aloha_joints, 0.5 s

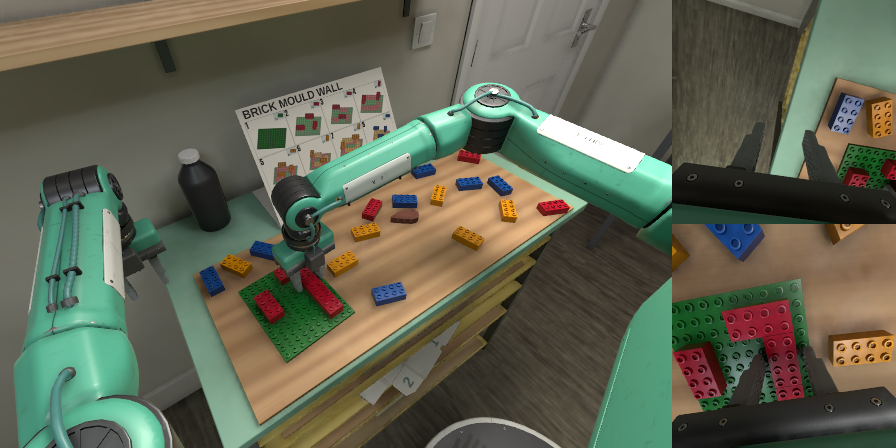R joints 98 7 -103 78 -80 80 79, 625 54 35, 1 0 -100, -17 -99 0, 44. L joints 99 25 -99 47 99 -92 11, 795 288 110, 0 1 -100, -17 -98 -1, 44. Torso joints 554. Camera 287 315 600, 50 -52 -70, -74 -67 -4
[1.725, 0.437, -1.726, 0.817, 1.726, -1.598, 0.197, 0.40, 1.711, 0.123, -1.794, 1.354, -1.403, 1.398, 1.374, 0.40, 0.554]

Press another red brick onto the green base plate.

[1.725, 0.438, -1.726, 0.819, 1.725, -1.597, 0.198, 0.40, 1.734, 0.125, -1.781, 1.356, -1.388, 1.422, 1.373, 0.40, 0.554]
